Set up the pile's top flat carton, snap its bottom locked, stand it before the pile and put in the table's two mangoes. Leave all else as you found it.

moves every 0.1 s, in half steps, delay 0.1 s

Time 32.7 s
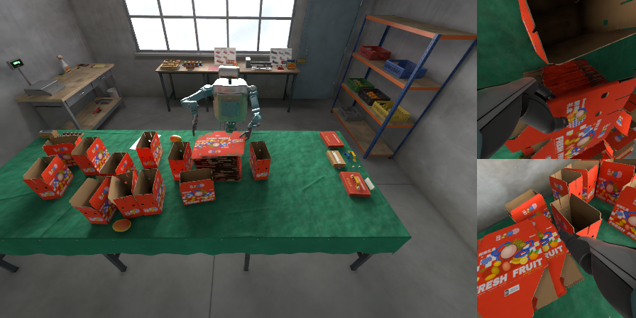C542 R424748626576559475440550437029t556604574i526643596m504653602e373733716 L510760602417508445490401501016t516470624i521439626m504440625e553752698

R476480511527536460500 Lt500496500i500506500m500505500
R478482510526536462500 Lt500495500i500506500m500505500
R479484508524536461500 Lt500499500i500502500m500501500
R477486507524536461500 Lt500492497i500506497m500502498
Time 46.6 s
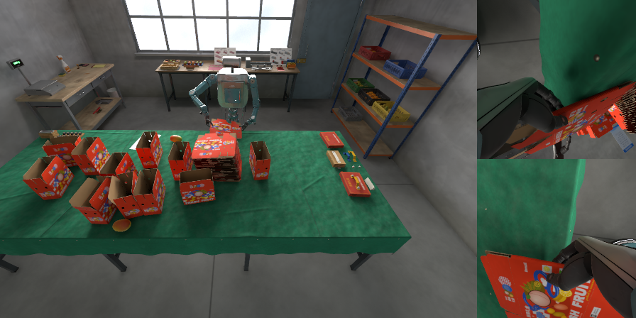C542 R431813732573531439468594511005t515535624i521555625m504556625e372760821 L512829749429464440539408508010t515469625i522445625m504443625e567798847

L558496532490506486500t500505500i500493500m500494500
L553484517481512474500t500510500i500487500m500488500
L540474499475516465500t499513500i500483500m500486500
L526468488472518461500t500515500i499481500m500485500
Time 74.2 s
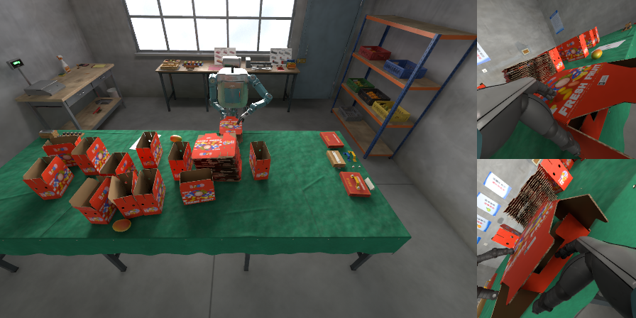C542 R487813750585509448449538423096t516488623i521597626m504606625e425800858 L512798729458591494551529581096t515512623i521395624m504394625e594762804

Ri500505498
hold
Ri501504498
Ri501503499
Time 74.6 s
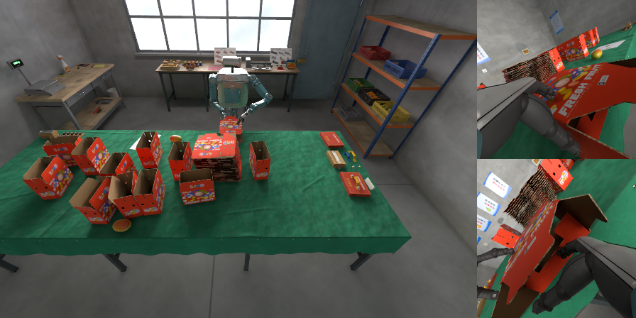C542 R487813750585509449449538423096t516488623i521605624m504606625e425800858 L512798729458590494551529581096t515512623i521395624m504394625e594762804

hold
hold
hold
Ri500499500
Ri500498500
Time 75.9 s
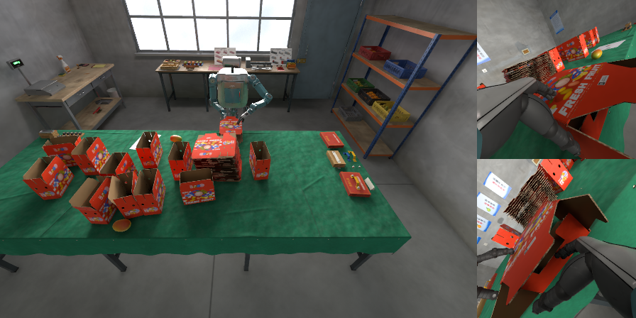C542 R487813750585509448449538423096t516488623i520595627m504606625e425800858 L512798729458591494551529581096t515512623i521395624m504394625e594762804

hold
Ri500507498 Lm500510501
Ri500506498
hold
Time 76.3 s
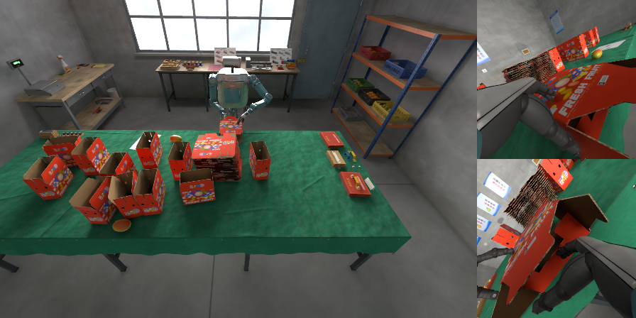C542 R487813750585509449449538423096t516488623i521605624m504606625e425800858 L512798729458591494551529581096t515512623i521395624m504394625e594762804

Ri500503499 Lm499510501
hold
Ri500501499
hold
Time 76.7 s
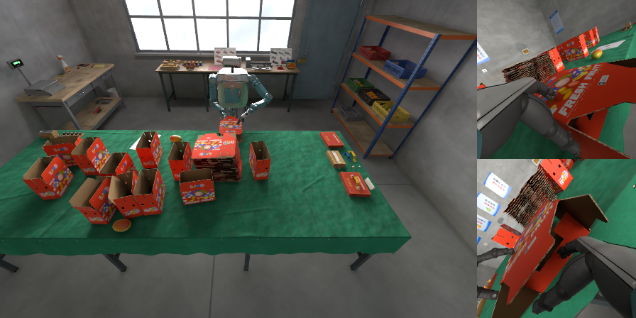C542 R487813750585509449449538423096t516488623i521608623m504606625e425800858 L512798729458591494551529581096t515512623i521395624m504394625e594762804

Ri500499500
hold
Ri500496501
Ri500496501
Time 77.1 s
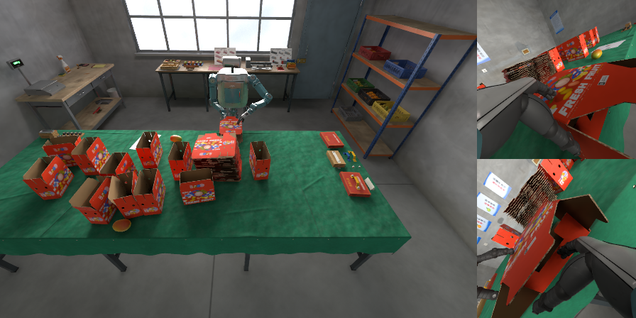C542 R487813750585509448449538423096t515488623i521607623m504606625e425800858 L512798729458591494551529581096t515512623i521395624m504394625e594762804

Ri500494502
Ri500493502
Ri500493502 Lm499510502
Ri500495501
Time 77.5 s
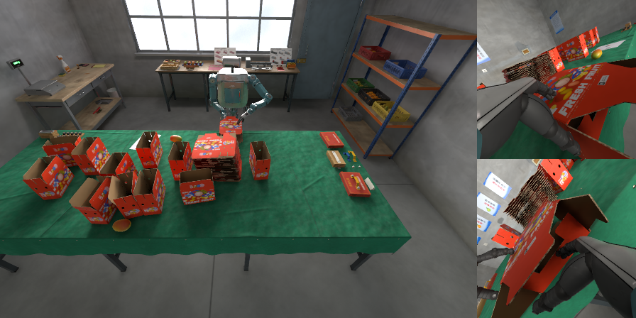C542 R487813750585509448449538423096t515488623i521599626m504606625e425800858 L512798729458591494551529581096t515512623i521395624m504394625e594762804

Ri500496501
Ri500505499
Ri500509498
Ri500510498
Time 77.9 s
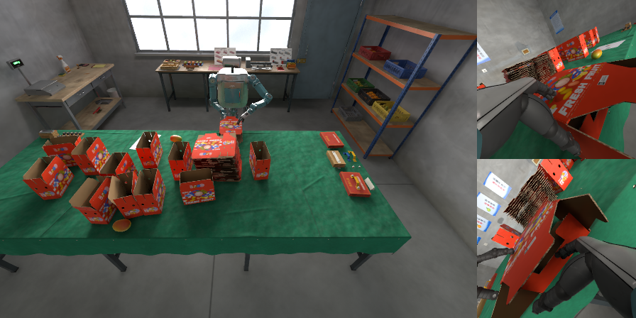C542 R487813750585509449449538423096t516488623i521598626m504606625e425800858 L512798729458591494551529581096t515512623i521395624m504394625e594762804

hold
Ri501505498
hold
hold
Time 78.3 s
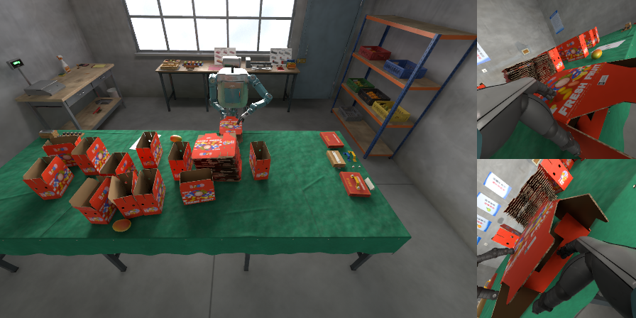C542 R487813750585509449449538423096t516488623i521606624m504606625e425800858 L512798729458591494551529581096t515512623i521395624m504393625e594762804

L500510504508494495500
Ri500501500 L497510505512488496500
L493510507511482497500
L490512508509478496500
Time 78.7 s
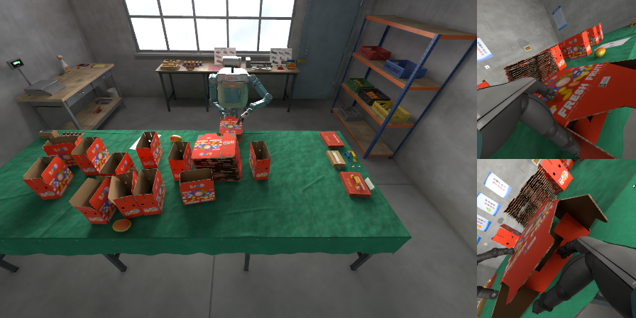C542 R487813750585509449449538423096t516488623i522607623m504606625e425800858 L512798729459591494547526584096t515512623i521395624m504394625e594762804

Ri500498500 L490514508505476496500
Ri500497500 L489518510498476499500
Ri499497500 L490522508491478504500t502500500
Ri499495502 L490526508483478504500
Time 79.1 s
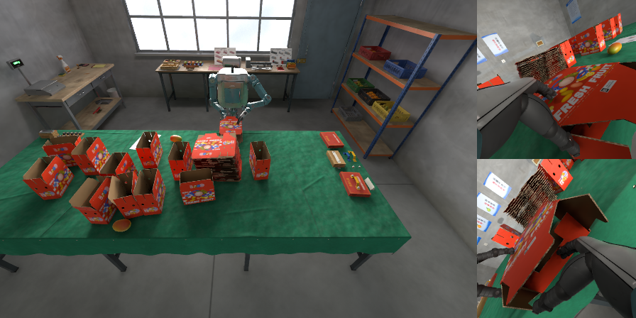C542 R487813750585509448449538423096t515488623i521604624m504606625e425800858 L509798730460591485533529590096t514513623i521395624m505393625e592767806

Ri499494502 L493528507476480504500
Ri500493502 L491530506472482504500m497511502
L495530504472484504500t501499501m498511501
Ri500499500 L496528502475486503500m498511501e463552552
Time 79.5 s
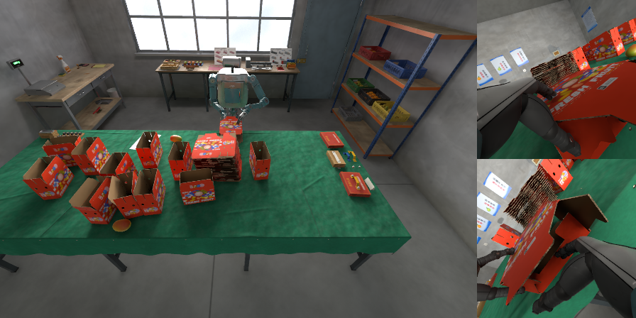C542 R487813750585509449449538423096t515488623i520597626m504606625e425800858 L507801730460583462520548585096t515513623i521395624m504394626e587779816

Ri500507499 L497524501480488502500t501498501
Ri501508498 L497522501483492501500
Ri501507498 L499520502490494501500t500498501
L501516503496496500500m500510501
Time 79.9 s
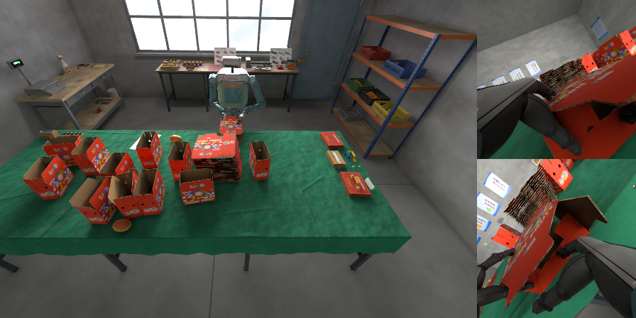C542 R487813750585509449449538423096t516488623i521603625m504606625e425800858 L506804729462575446513562577096t517512623i521395624m503394625e580788825

L502514501t499499500m500510501
hold
hold
Lt499500500
Lm500510501
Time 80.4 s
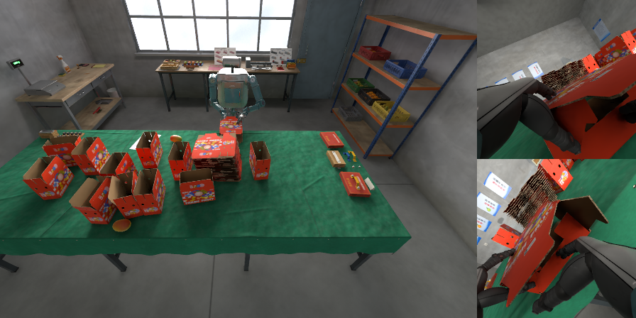C542 R487813750585509449449538423096t516488623i521602626m504606625e425800858 L506804729462574444513564576096t516512623i521395624m503394625e577790828

Lt498500500
hold
Lm500510502
hold
Lt499499500
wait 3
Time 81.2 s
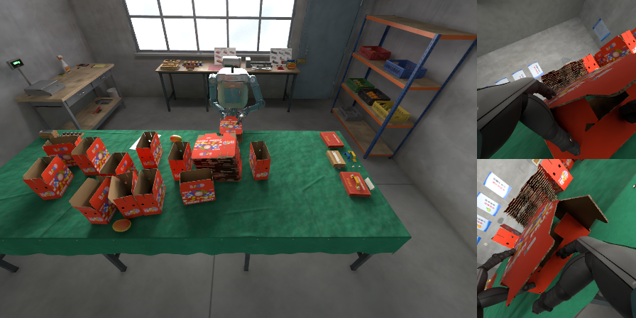C542 R487813750585509449449538423096t516488623i521602626m504606625e425800858 L506804729462574444513564576096t515512623i521395624m504393625e577790828

Lt500499500
Lt500498500
hold
Lt500498500
Lt500497500m500511501
Lt500497500
Lm500512501
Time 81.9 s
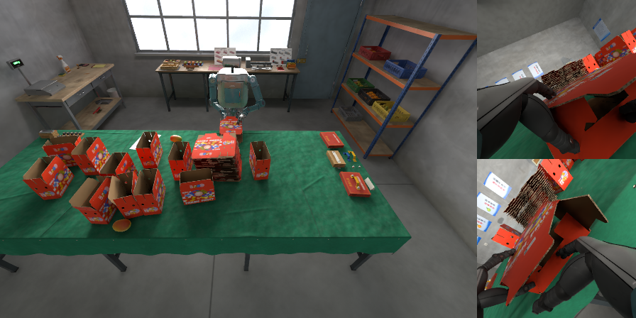C542 R487813750585509449449538423096t516488623i521602626m504606625e425800858 L506805729462574444513564576096t515510623i521395624m504393625e577790828

hold
hold
hold
hold
Lm499511502
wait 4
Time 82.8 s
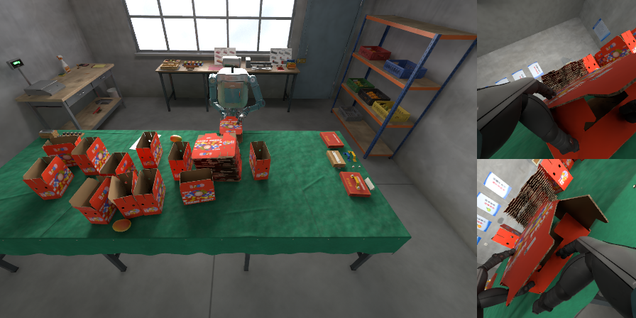C542 R487813750585509449449538423096t516488623i521602626m504606625e425800858 L506804729462574444513564576096t515509623i521395624m504394625e577790828

hold
Lt500499501m499512502
hold
Lm499512501
hold
hold
Lt501499500
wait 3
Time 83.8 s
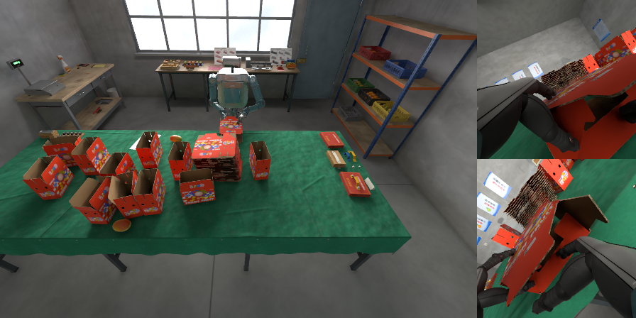C542 R487813750585509449449538423096t516488623i521602625m504606625e425800858 L506804729462574444513564576096t516508623i521395624m504394625e577790828

hold
Lt500499500
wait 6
R494506525 L500512500497500501500
R483514546499502502500 L501516498493500500500
R460514548499506502500 L502514501
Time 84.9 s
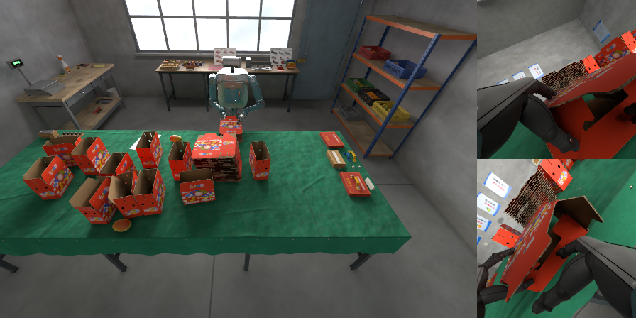C542 R486814754585509448449538423096t516488623i521602625m504606625e424799860 L506805729462572442513566574096t516508623i521395624m504395625e577791828

R438510532500510500500 Lt499499500m500510502
R417506519502512501500
R406502514502512501500
R408494511504512498500e444484526
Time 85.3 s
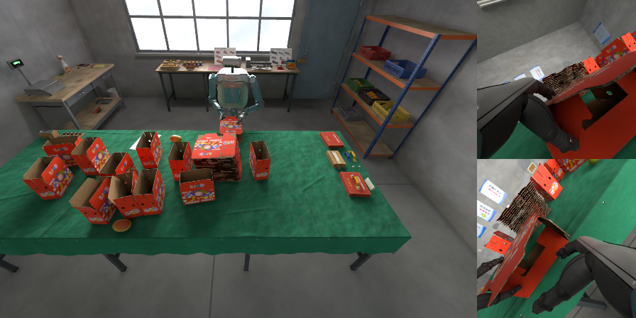C542 R471815760581510442443538427096t516488623i521602625m504606625e420798871 L506805729462571441513568572096t516507623i521395624m504394625e575792830

R420484507503510495500
R448466500499504497500
R476452492496498502500
R505446484491502511500
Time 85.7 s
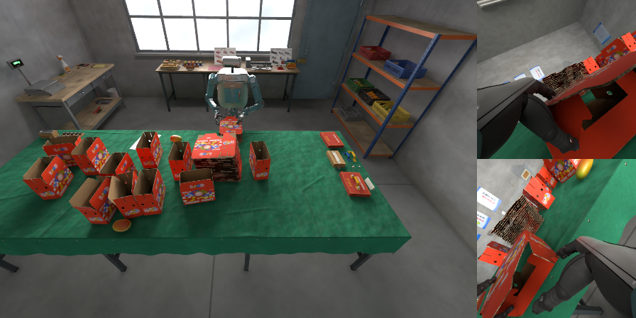C542 R457810761579509439441539430096t516488623i521602625m504606625e409794875 L506805729462571441513568572096t516507623i521395624m504394625e575792830

R522452481490510515500
R530464486497506505500
R529478492505496496500 Lm499510501
R527488495509488489500
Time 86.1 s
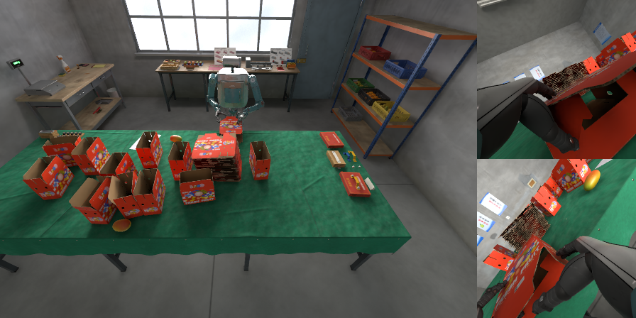C542 R461801758576511436437533430096t516488623i521602625m504606625e414796873 L506805729462571441513568573096t516507623i521395624m504394625e575792830

R525492497510486488500i500504499
R526494493510488488500
R523498486512490489500i500504498
R519500481514492490500i500501499e478500453
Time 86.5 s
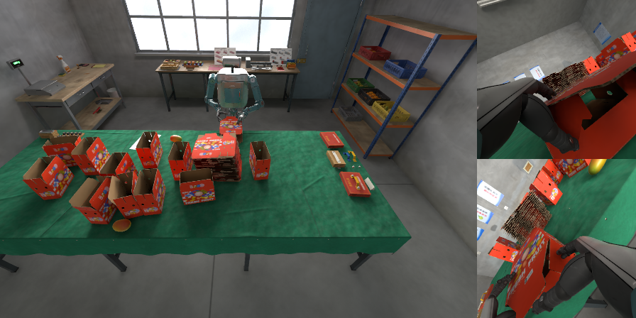C542 R467799757582509444446544428096t516488623i521606624m504607625e409796867 L506805729462571441513568573096t516507623i521395624m504394625e575792830

R515502476516496493500i499500500e486500454 Lm500510501
R511506474518500495500i500499500
R511508474518506495500
R510512473518510495500 Lm500510501
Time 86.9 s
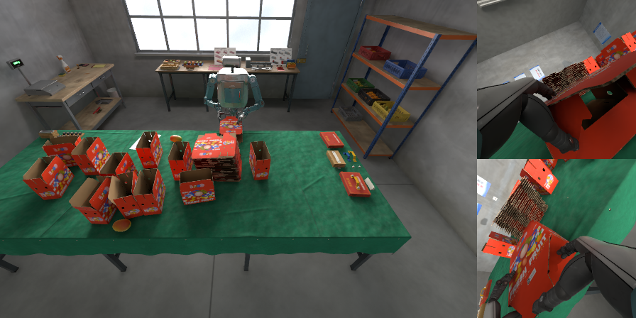C542 R470800752584510446450555433096t515488623i521605624m504607625e407796858 L506805729462571441513568573096t516507623i521395624m504394625e575792830

R507514474518512495500i500499501
R504510482512508496500i500498501
Ri500501500
Ri500501499
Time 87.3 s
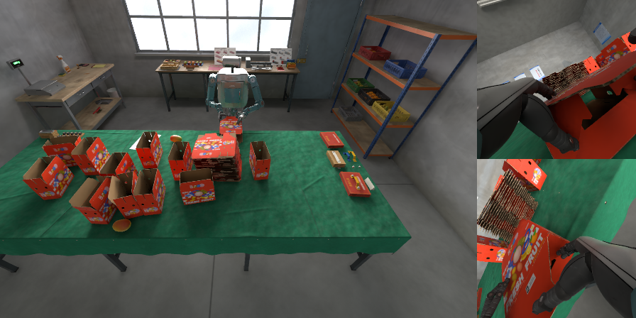C542 R471802748580513442448563442096t515488623i521604625m504607625e414798853 L506805729462571441513568573096t516507623i521395624m504394625e575792830

Ri500502499
hold
Ri500499500
Ri500497501
Ri500495501
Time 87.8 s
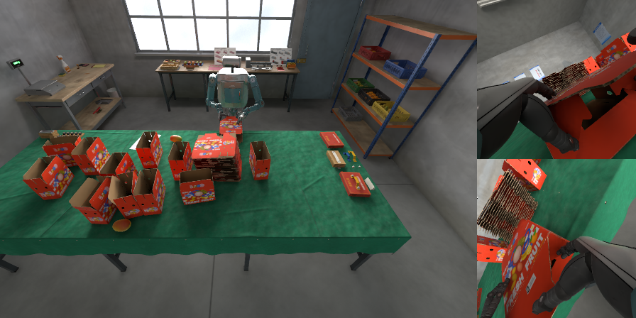C542 R471802748580513442448563442096t515488623i521605624m504607625e414798853 L506805729462571441513568573096t516507623i521395624m504394625e575792830

Ri500501500
Ri500504499
hold
hold
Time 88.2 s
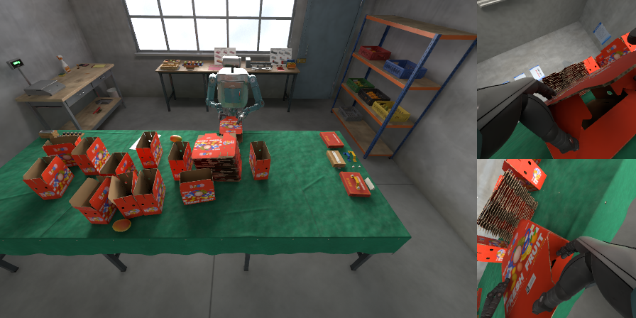C542 R471802748580513442448563442096t515488623i521604624m504607625e414798853 L506805729462571441513568573096t516507623i521395624m504394625e575792830

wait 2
Ri501502499
hold
Ri501501499
Ri500499500
Ri500497501
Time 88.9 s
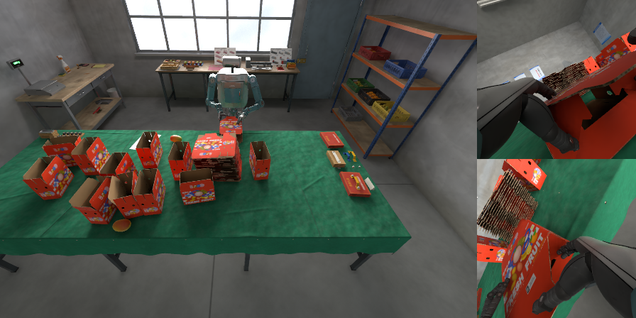C542 R471802748580513442448563442096t515488623i521606623m504607625e414798853 L506805729462571441513568573096t516507623i521395624m504394625e575792830

Ri500495502 Lm499510502
Ri500498501
Ri500502500
hold
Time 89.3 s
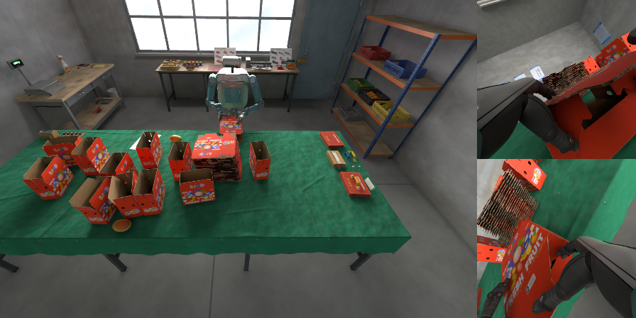C542 R471802748580513442448563442096t515488623i521602625m504607625e414798853 L506805729462571441513568573096t516507623i521395624m504394625e575792830

hold
Ri500502499
hold
Lm500510501
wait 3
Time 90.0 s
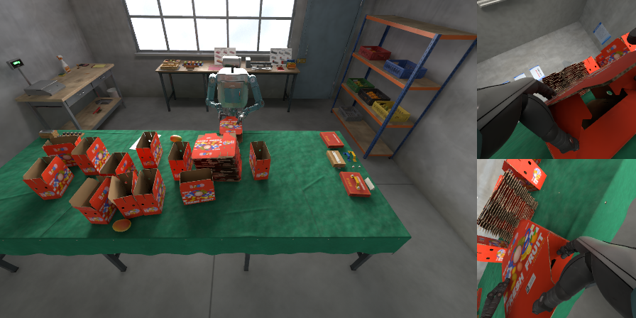C542 R471802748580513442448563442096t515488623i521606624m504607625e414798853 L506805729462571441513568573096t516507623i521395624m504394625e575792830

Ri500499500
Ri500497501 Lt500500501
Ri500496501 Lt500500501
Ri500500501 Lt500499500
Ri500503500 Lt500499500
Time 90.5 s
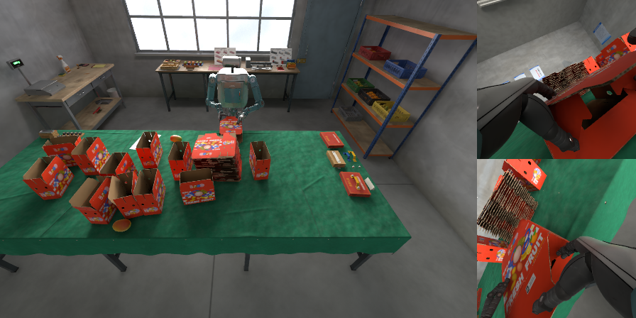C542 R471802748580513442448563442096t515488623i521603625m504607625e414798853 L506805729462571441513568573096t516508624i521395624m504394625e575792830

hold
hold
Ri500502499
hold
Lm499511501
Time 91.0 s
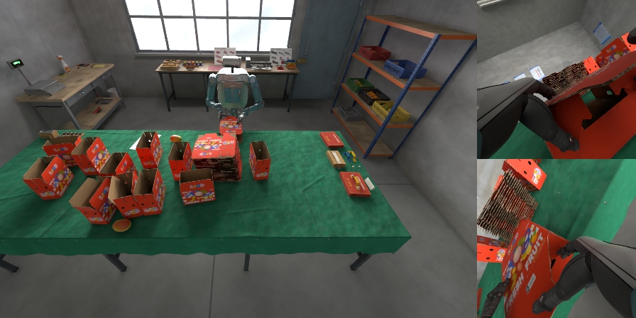C542 R471802748580513442448563442096t515488623i521605624m504607625e414798853 L506805729462571441513568573096t516508623i521395624m504394625e575792830

hold
Ri501501500
R503502499499502506500 L502510501
R506506501492506516500e516504508 L502512501
R511512502483512523500e524504515 L502514501
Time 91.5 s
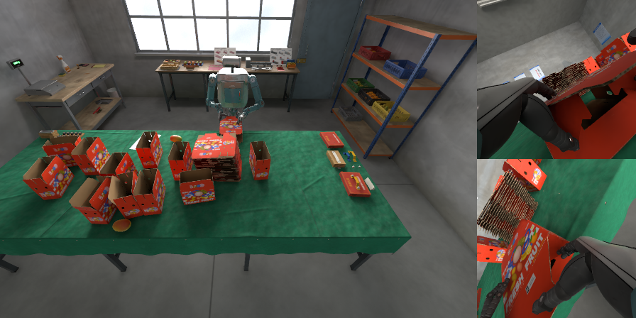C542 R471803748580514442447562442096t515488623i521607624m504607625e415798853 L506805729462571441513568572096t516508623i521395624m504394625e575792830

R515516502477516526500e532506520
R517518503475520529500i500500499e550506526
R516520501473520532500t499500500i500499500
R514522500472522534500
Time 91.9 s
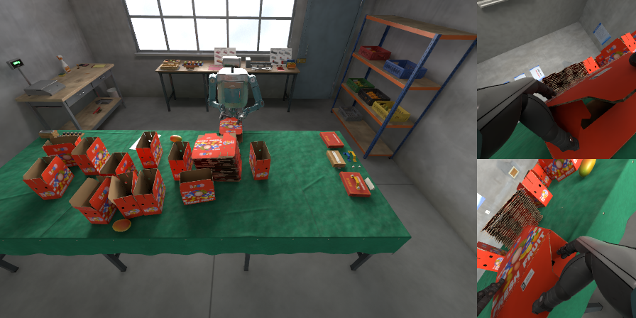C542 R473806748570519431431542441096t516488623i522606624m504607625e422799857 L506805729462571440513568572096t516507623i521395624m504393625e575792830

R513522499474524533500e578498523
R508510505484518518500e536498511
R498488518499504494500e495498516
R488470530514496471500e471498524
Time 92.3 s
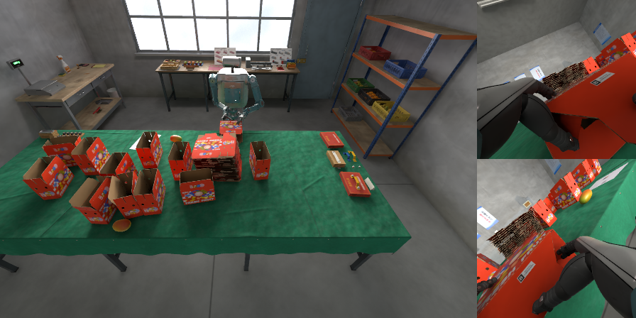C542 R475809748555519419416516448096t515488623i521606624m504607625e435799863 L506805729462571440513568572096t516507623i521395624m504393625e575792830

R483458539525492457500e455498523 Lm499512502
R491452537528490451500e456498510
R507448530530488453500e467500493
R521450523528484451500e475502480 Lm500513502
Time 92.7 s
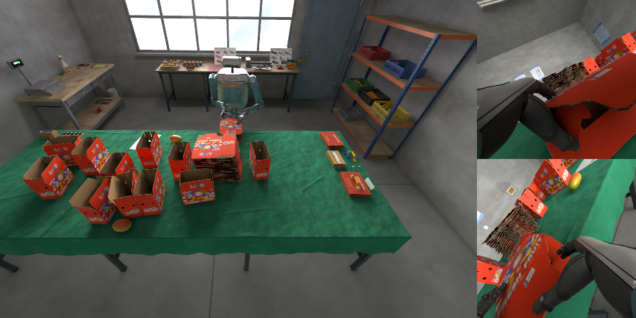C542 R473801756563514424427546449096t515488623i521606624m504607625e428799867 L506805729462571440513568572096t516507623i521395624m504393625e575792830

R533456516524480451500e473502471
R538470507517478454500
R539486501510482461500
R541502495506488471500
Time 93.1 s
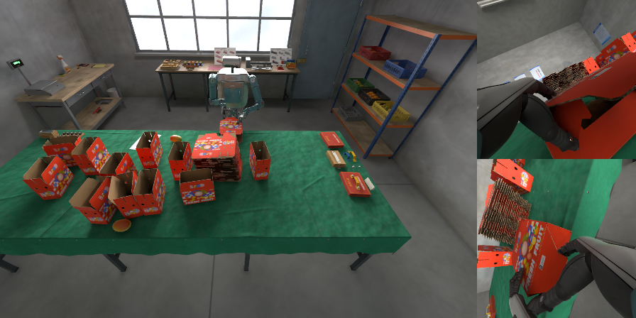C542 R480792760575503434455575452096t515488623i521606624m504607625e423799862 L506805729462571440513568572096t516507623i521395624m504393625e575792830

R545512488506492480500
R539520482507496485500
R527524479506502490500 Lm499514502
R518524476507506493500
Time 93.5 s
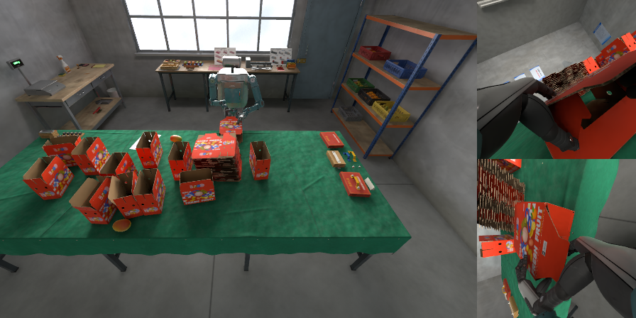C542 R488793758579492439472584453096t515488623i521606624m504607625e425800859 L506805729462571440513568572096t516507623i521395624m504393625e575792830

R516522470508508495500e527502479
R517520466509508494500e528500475
R516518463509508494500 Lm500514502
R514510462509508494500e526498469
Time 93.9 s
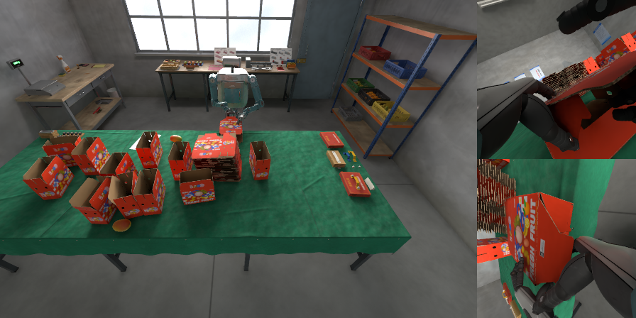C542 R492798752575492435474587459096t515488623i521606624m504607625e431800855 L506805729462571440513568572096t516507623i521395624m504393625e575792830

R512506462509506494500e511498460
R510504466506504494500e499498460
R506500471e495496464
R506498475500502500500e496496469 L502512501
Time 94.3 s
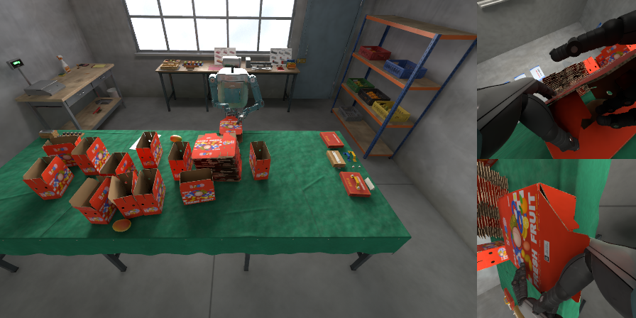C542 R494800744572492431477591465096t515488623i521606624m504607625e435799848 L506805729462571440513568572096t516507623i521395624m504393625e575792830

R503498476
R504498479 Lt499501500m502515502
R503496483 Lt499503500
R504496486 Lt499504500
